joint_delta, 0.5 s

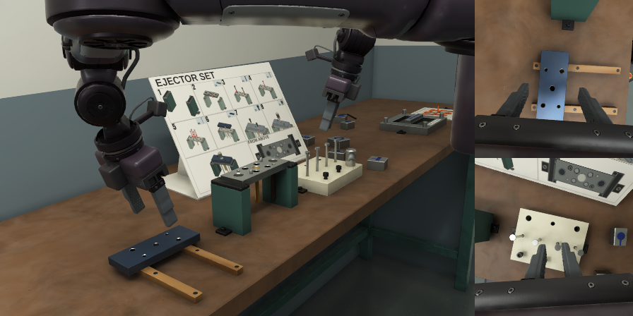R joints 119 63 -124 113 -63 0 -59, 507 -275 138, 29 9 -95, 29 -96 0, 23. L joints 96 51 -106 85 -68 20 -145, 536 237 88, -1 -33 -94, -100 3 0, 75. Torso joints 748. Base. Camera -15 655 375, 63 -72 -29, -76 -65 -4

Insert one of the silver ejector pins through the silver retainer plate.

R423565522456523469412500 L499499500499501500500500 B500500500
